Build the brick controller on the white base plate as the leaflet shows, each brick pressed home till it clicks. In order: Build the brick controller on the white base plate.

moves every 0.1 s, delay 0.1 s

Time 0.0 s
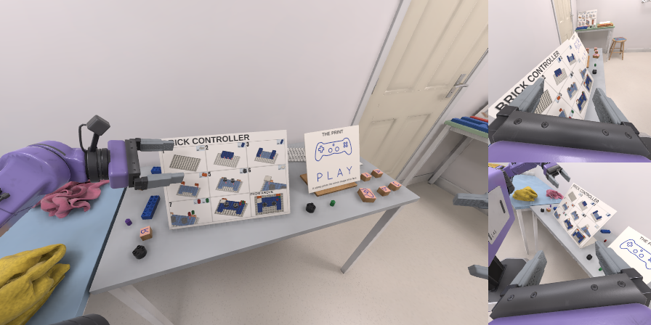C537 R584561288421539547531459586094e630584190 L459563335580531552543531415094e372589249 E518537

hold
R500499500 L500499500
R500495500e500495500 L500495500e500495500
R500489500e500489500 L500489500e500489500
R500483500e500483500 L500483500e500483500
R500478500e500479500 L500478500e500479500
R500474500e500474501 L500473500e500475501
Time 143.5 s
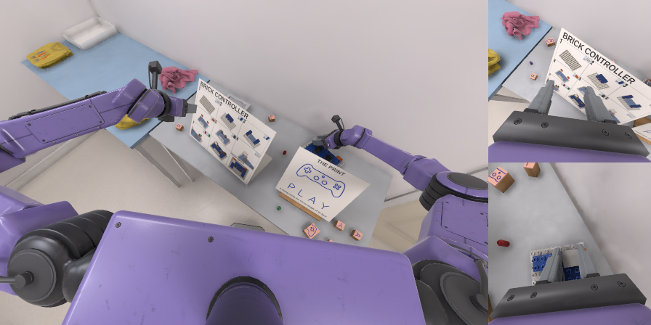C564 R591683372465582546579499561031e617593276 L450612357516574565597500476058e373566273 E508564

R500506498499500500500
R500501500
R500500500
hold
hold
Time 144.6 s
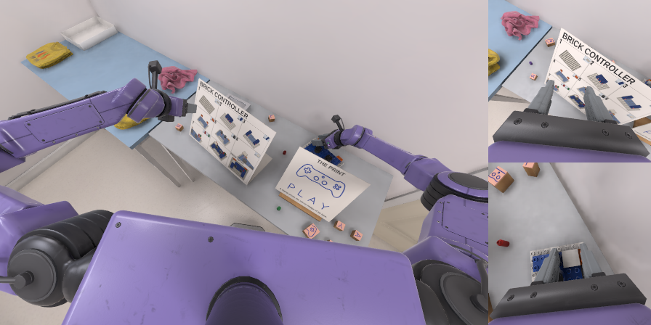C564 R590683371465582546579500561041e616593275 L449612356516575565597500476058e373566272 E508564

R499484500
R494476498500496500500
R485474494501489500500
R475480491501483501500
R469488489501479502500
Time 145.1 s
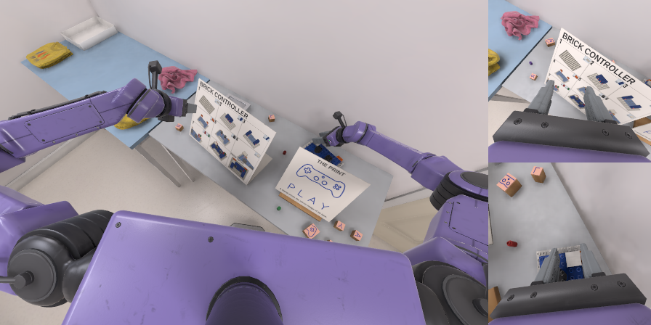C564 R588677370463582544576500564041e619589274 L449612356516575565597500476058e373566272 E508564

R467496488501478502500
R466500487501477502500
R466501487501477502500
R466501486501476503500
R466502486501477503500
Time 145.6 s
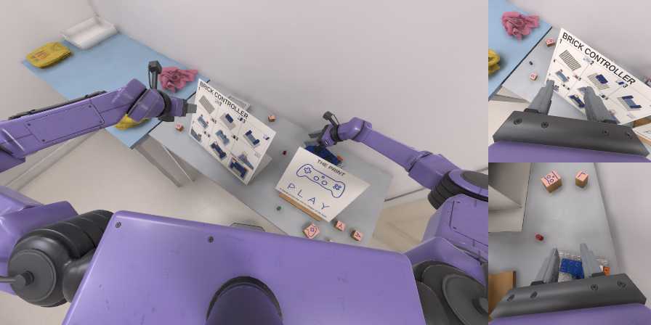C564 R574674365448580531551500586041e618590275 L449612356516575565597500476058e373566272 E508564

R467501486501477503500
R467501487501477502500
R469501487500478502500
R473501488500480502500
R478501490500484502500
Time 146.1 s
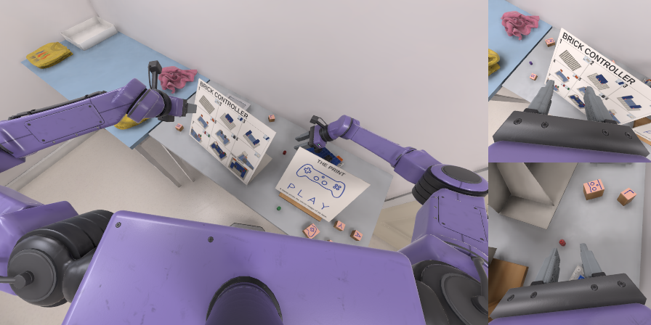C564 R560674359438577512519500598041e612593280 L449612356516575565597500476058e373566272 E508564

R485501493500489501500
hold
hold
hold
R496505500
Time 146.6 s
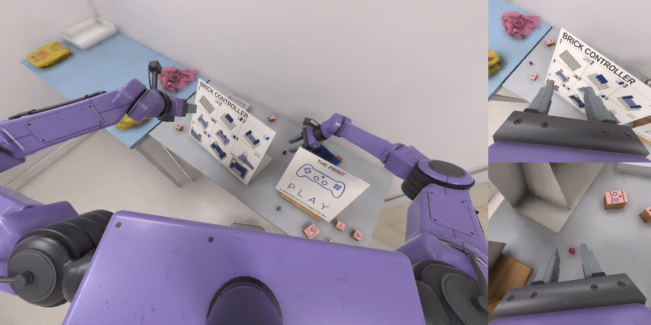C564 R554675356436577502503500600041e609594283 L449612356516575565597500476058e373566272 E508564

R493510501
R488518501
R488522501
R489525500
R493524500
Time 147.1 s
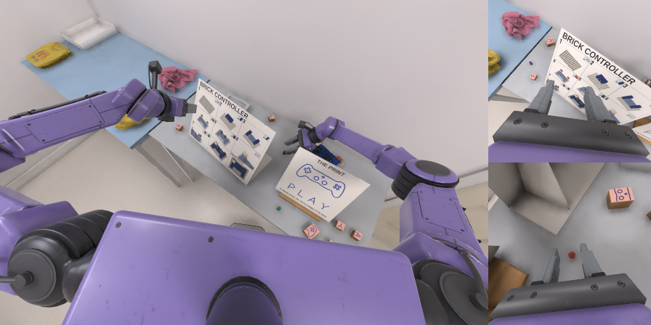C564 R550681356435576502503501600041e605597285 L449612356516575565597500476058e373566272 E508564

R497520500
R499515500
R500509500
R500504500
hold
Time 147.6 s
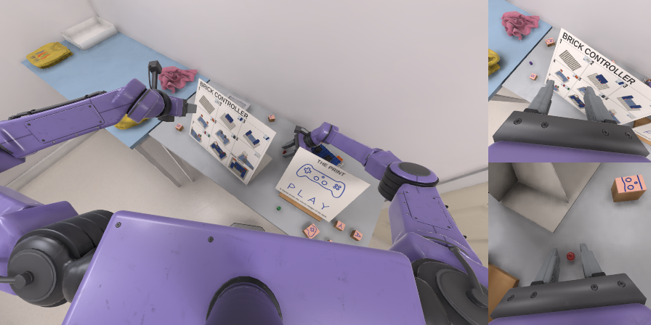C564 R549688356436576502503500600041e600602286 L449612356516575565597500476058e373566272 E508564

hold
hold
R500500500501500500460
hold
hold
hold
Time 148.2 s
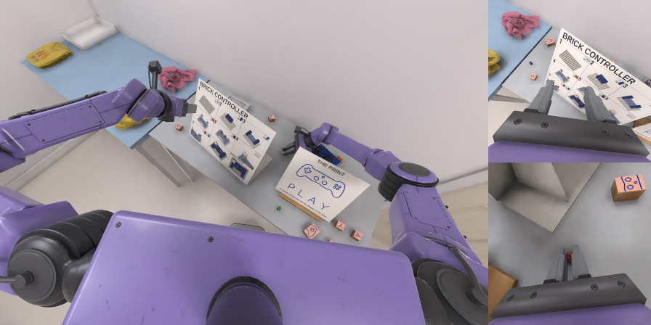C564 R549688356436576502503500600014e600602285 L449612356516575565597500476058e373566272 E508564

R500495500
R500486500
R504474500500501500500
R512464498500502500500
R526464495500503500500
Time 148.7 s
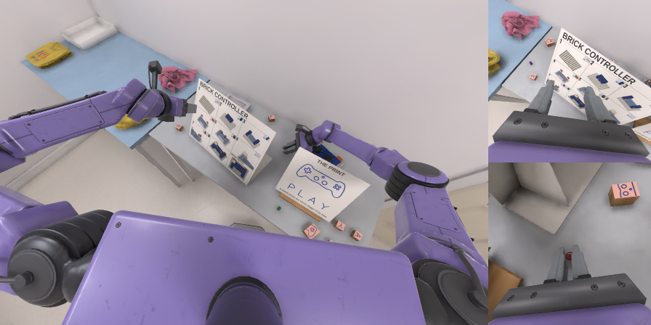C564 R549683356436577503504499600014e603599285 L449612356516575565597500476058e373566272 E508564

R542472490500504500500
R553484487500505500500
R559491487500506500500
R560495487500507500500
R560496486500507500500
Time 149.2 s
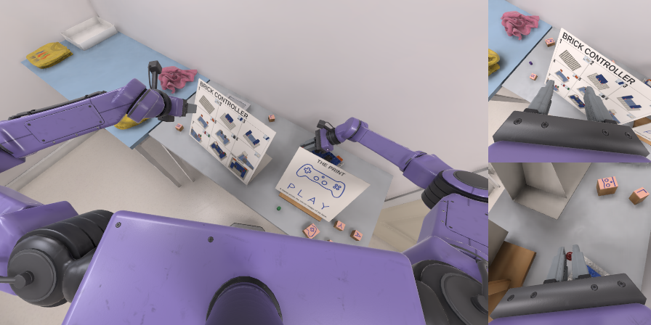C564 R569673352436577508511499599014e616592276 L449612356516575565597500476058e372566272 E508564

R560496486500507500500
R560496486499506500500
R559497487499506500500
R556498488500506500500
R546502490500505500500
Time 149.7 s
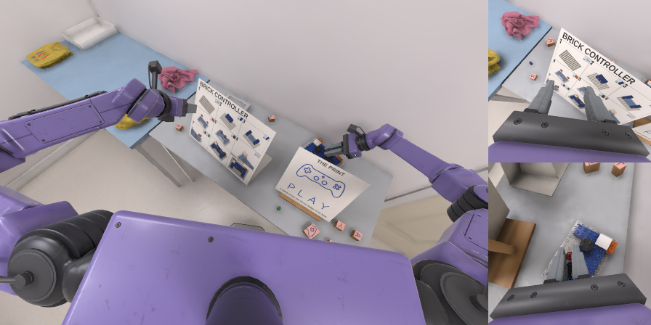C564 R595672347437577514521499598014e624589266 L449612356516575565597500476058e373566272 E508564

R532508493500504500500
R518510496
R507508498
hold
hold
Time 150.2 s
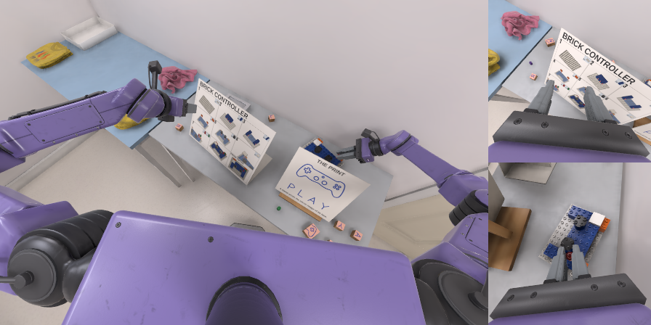C564 R607674344438577517526499597014e625590264 L449612356516575565597500476058e373566272 E508564

hold
R500504500
R500508500
R500512500500500501500
R499513500
R500512500
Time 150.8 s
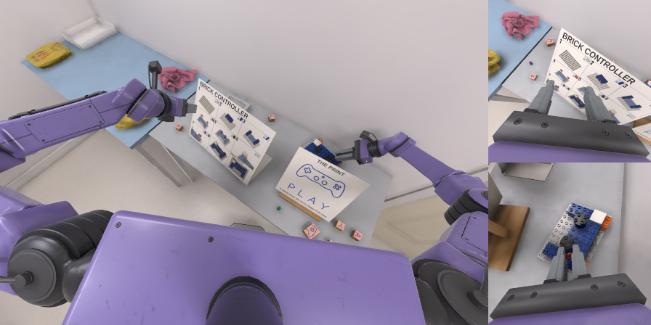C564 R607677344438576517526500597014e624591265 L449612356516575565597500476058e373566272 E508564

R500510500
R500508500
R500506500
hold
hold
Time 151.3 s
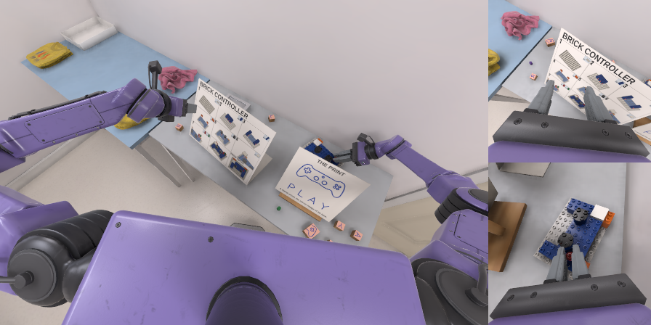C564 R607681344438576517526500597014e622594267 L449612356516575565597500476058e373566272 E508564

hold
R500503499
R500505499
R500507498499500499500
R500509498
R500510498
R500509498
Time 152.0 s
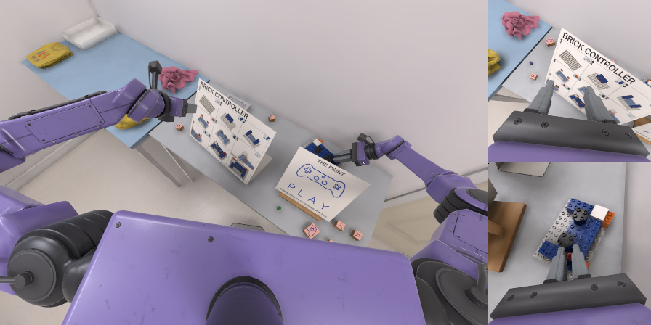C564 R607681345438576518526499597014e623594267 L450612357516574565597500476058e373566272 E508564

R500507499
R500505499499500500500
R500504499
hold
hold
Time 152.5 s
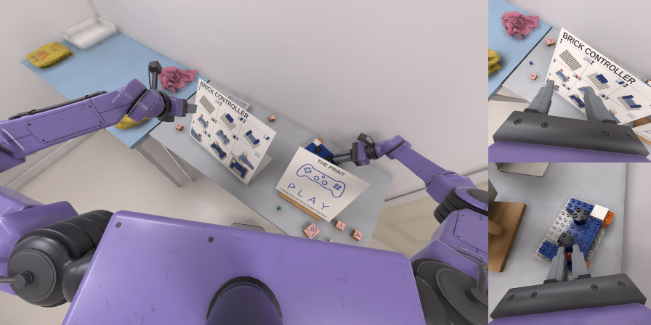C564 R607681345437576517526500596014e622594267 L450612357516574565597500476058e373566272 E508564

hold
R500501499
R500499499
R500498500
hold
hold
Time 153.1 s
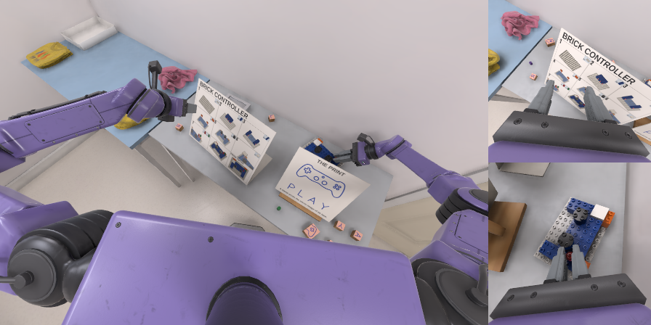C564 R607681344438576517526500597014e622594266 L449612356516575565597500476058e372566272 E508564

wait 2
R500500500
hold
R500502499
R500504499
R499506499
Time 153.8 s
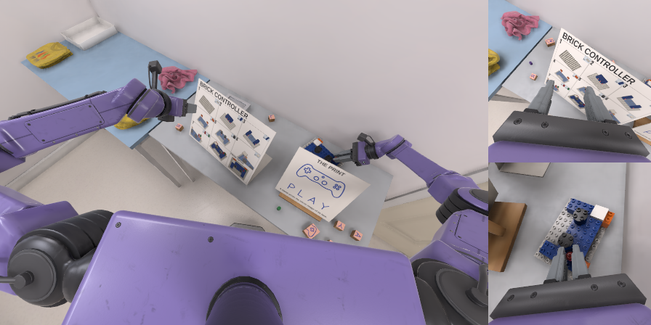C564 R607681344438576517526500597014e623594266 L449612356516575565597500476058e373566272 E508564

R499507499
R499508498500499499500
R499508498
hold
R499507498499500499500
